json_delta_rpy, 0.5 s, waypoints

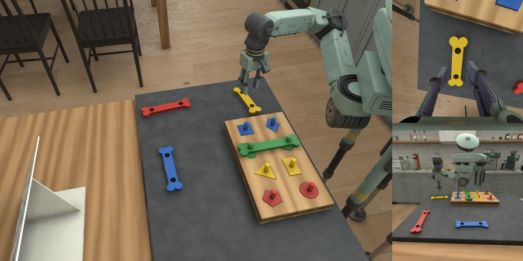R 556 -101 86, 0 0 -100, 79 61 0, 40. Base. Camera 555 789 822, 15 -64 -75, -98 -22 -1

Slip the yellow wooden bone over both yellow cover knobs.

{"arm": {"position": {"x": 3.1, "y": -7.2, "z": -15.5}, "rotation": {"roll": -0.3, "pitch": -0.2, "yaw": -3.6}}, "base": {"forward": -0.1, "left": -0.1, "turn_left": 0.0}}
